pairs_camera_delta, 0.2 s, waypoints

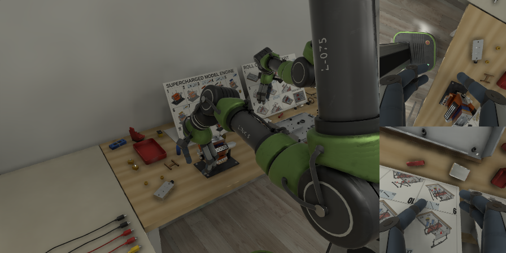R 390 -145 1296, 3 88 48, -60 40 -69, 59, tips 0 -39 146, 12 38 147, -12 38 147. L 24 112 749, 3 87 50, -76 -30 57, 51, tips 0 35 145, 12 -33 147, -12 -34 147. Base. Camera 1421, -3 -87 -50

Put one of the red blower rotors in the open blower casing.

R: position x=+71 y=+19 z=+23 rotation rx=+0.8 ry=+3.3 rz=+1.4 grip=+1 thumb thumb_x=+0 thumb_y=+0 thumb_z=+0 index index_x=+0 index_y=+0 index_z=+0 middle middle_x=+0 middle_y=+0 middle_z=+0 | L: position x=+0 y=+0 z=+0 rotation rx=+0.0 ry=+0.5 rz=+0.1 grip=-1 thumb thumb_x=+0 thumb_y=+1 thumb_z=+0 index index_x=+0 index_y=+0 index_z=+0 middle middle_x=+0 middle_y=+0 middle_z=+0 | base forward=+0 left=+0 turn_left=+0.0
